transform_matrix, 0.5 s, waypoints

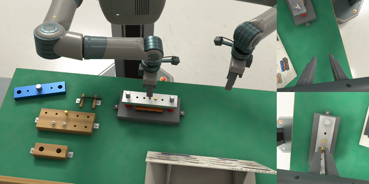R 513 64 995, 0 0 -100, 99 -13 0, 10. L 515 368 1057, 0 0 -100, -95 31 0, 41. Base. Camera 1268 0 2117, -56 1 -83, 2 100 0
right matrix: 0.131 0.991 -0.001 0.513 0.991 -0.131 -0.003 0.064 -0.003 -0.001 -1.000 0.995; gripper: 0.010
left matrix: -0.305 -0.952 -0.004 0.515 -0.952 0.305 0.000 0.368 0.002 0.004 -1.000 1.057; gripper: 0.041
base: 0.000 0.000 0.000

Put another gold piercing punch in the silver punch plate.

right matrix: 0.131 0.991 -0.002 0.513 0.991 -0.131 -0.002 0.064 -0.002 -0.001 -1.000 0.961; gripper: 0.000
left matrix: -0.305 -0.952 -0.004 0.516 -0.952 0.305 0.000 0.369 0.001 0.004 -1.000 1.057
